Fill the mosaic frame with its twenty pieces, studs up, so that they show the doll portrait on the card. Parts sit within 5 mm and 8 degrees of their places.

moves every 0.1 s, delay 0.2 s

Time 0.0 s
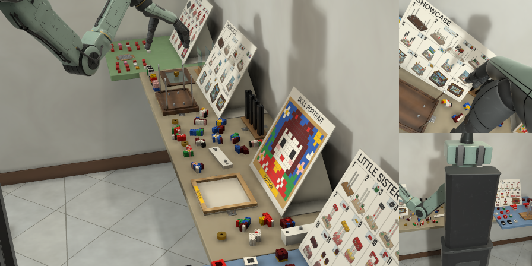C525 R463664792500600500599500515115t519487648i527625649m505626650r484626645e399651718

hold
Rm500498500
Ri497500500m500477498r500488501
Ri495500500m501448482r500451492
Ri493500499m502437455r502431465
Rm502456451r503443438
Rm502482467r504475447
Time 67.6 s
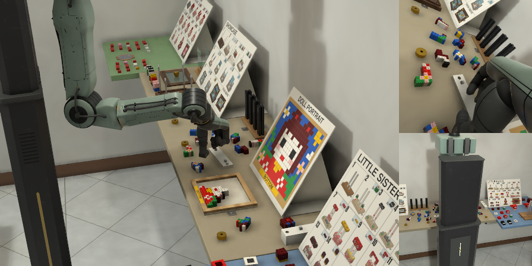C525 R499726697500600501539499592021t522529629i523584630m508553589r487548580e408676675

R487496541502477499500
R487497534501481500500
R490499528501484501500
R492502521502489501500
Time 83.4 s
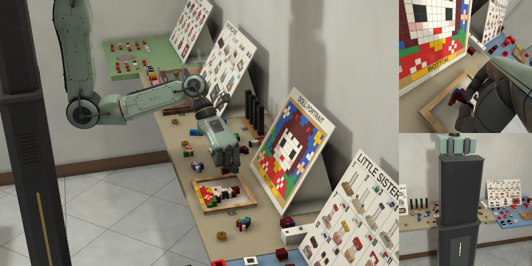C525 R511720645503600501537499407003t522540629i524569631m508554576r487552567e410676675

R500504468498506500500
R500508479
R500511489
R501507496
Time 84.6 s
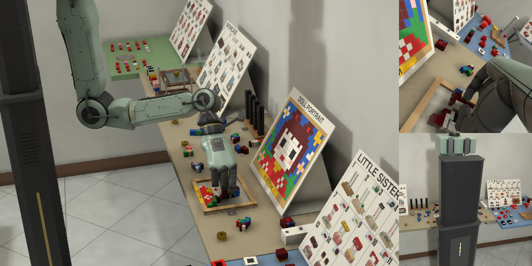C525 R511725628504600499515498401003t522540629i524569631m508554576r487552567e416676674

R499505500
R500506500
R500507500
R500508501
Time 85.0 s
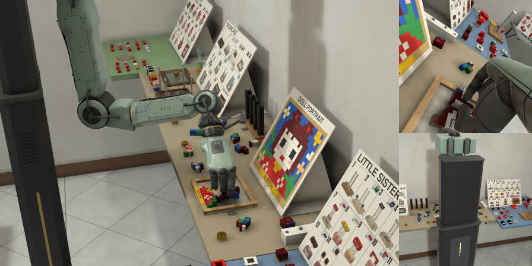C525 R511727628504600499513499401003t523539629i524568631m508554576r487552567e416676674

R498506502
R497502503
hold
hold
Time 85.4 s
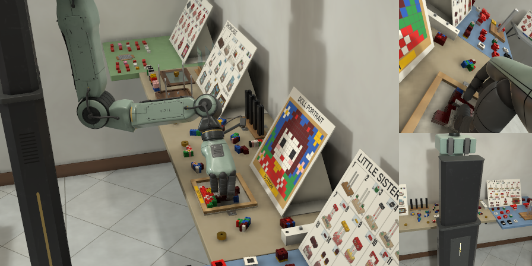C525 R510729629504600499513499401003t523540629i524568631m508554576r487552567e415676674

R500500500
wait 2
Rt500503498i500497498
Rt500499500i500499500
Ri500501500
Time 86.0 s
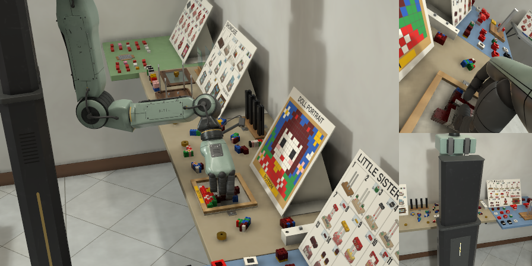C525 R510729629504600499513499401003t523539629i524568631m508554576r487552567e415676674

Rt500499500
Rt500499500i500503500m500500501r500500501
Rt500496500i499507500m500499506r500498506
Rt500493501i499509499m500500507
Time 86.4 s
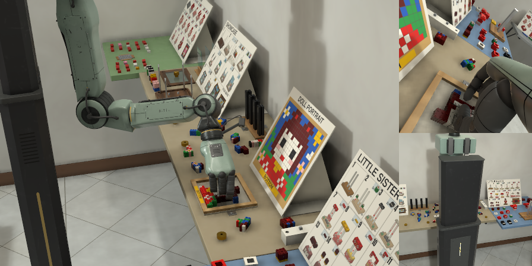C525 R510729629504600499513499401005t523538629i524570631m508554576r487552567e415676674

Rt500491501i499510499m500500507r500499506
Rt500493500i499508500m500499506r500499506
Rm500499505r500499506
Rt500499499m500499504
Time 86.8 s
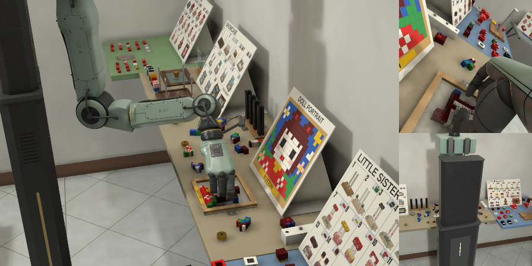C525 R510729629504600499513499401019t523529630i523581630m508553585r487549575e415676674

hold
R501498499500498500500r500500501
R501493497500496501500
R503493492500490501500
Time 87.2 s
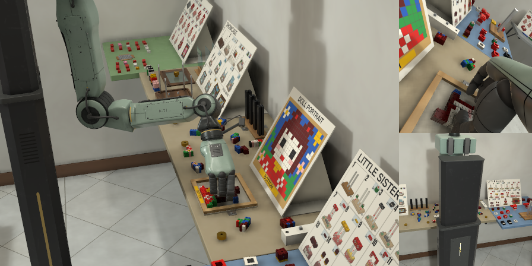C525 R510729629504600499514499401020t523528629i523583630m508552589r487549579e415676674

R507496485500481500500
R510499481500476500500m500500501
R512500480500474500500
R514500480499474500500
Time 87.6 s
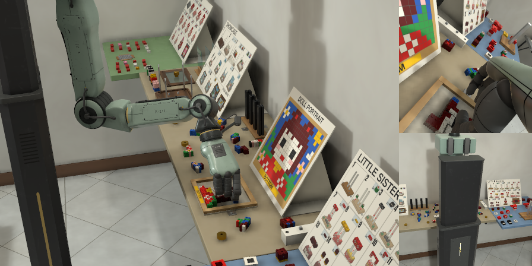C525 R513727623503600501539500408020t523528629i523583630m508552589r487549580e414676674

R515499481499475499500
R517499481499475499500
R518499481499475499500
R521498481500475500500
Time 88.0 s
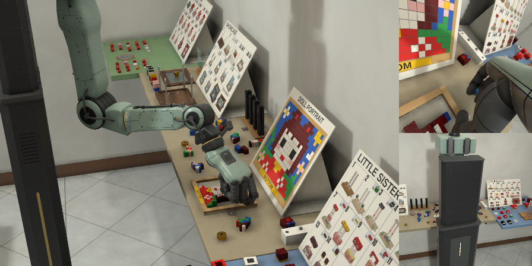C525 R520727614502600501571499430020t523528629i523583630m508552590r487549580e418676672

R522498482500475500500
R523498482499475499500
R526497482499473499500
R529496481500472499500
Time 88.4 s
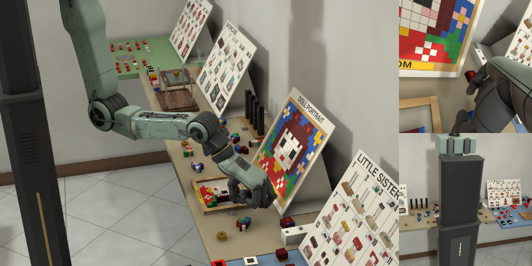C525 R529726606501600501593499462020t523528629i523583630m508552590r487549580e429675663

R529496482500472499500
R529496484500473500500
R527497487500475500500
R523497489500478499500
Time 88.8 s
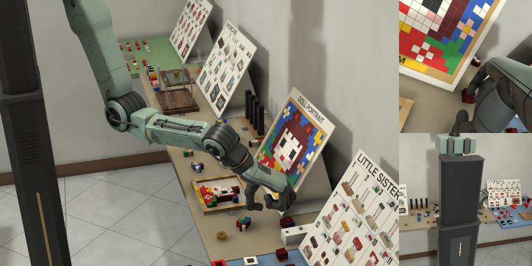C525 R542725598501600501600499505020t523528629i523583630m508552590r487549580e446667647

R516499493500483499500
R510502496500487499500
R505503498500492500500
hold
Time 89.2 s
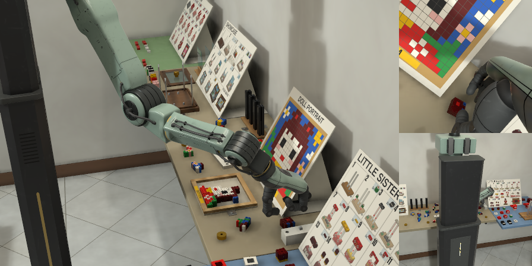C525 R550725594502600501595498532020t523528629i523583630m508552590r487549580e457658635

hold
R501506501500499499500
R502512500
R501513500
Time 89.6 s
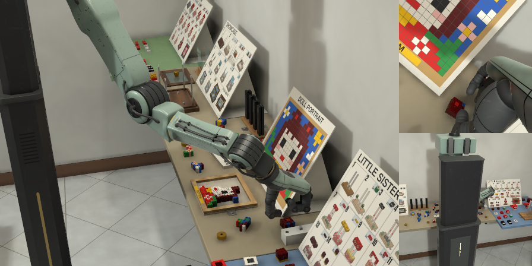C525 R550726594502600501594498535020t523528629i523583630m508552590r487549580e459656634

R501511500499500500500
R500508500
R500504500500500500500
hold
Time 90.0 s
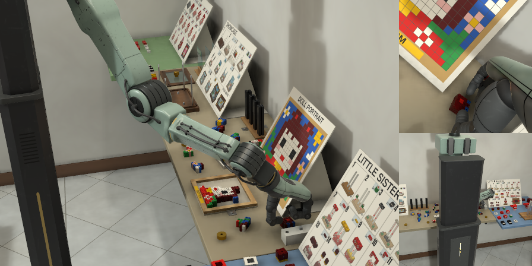C525 R551731594502600501593498536020t523528629i523583630m508552590r487549580e460655633

hold
Rt499502500i500498500
Rt500505500i501495500
Rt500505500
Ri500495500
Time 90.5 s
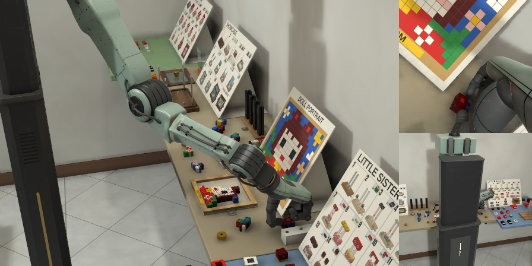C525 R551732594502600501593498536019t522529629i523582630m508552590r487549580e460655633

Rt500502500i500495500
Rt500498500i500499500
Rt500500498i500498498m500500498r500500499
Rt501503498i501497498m500499496r500500496
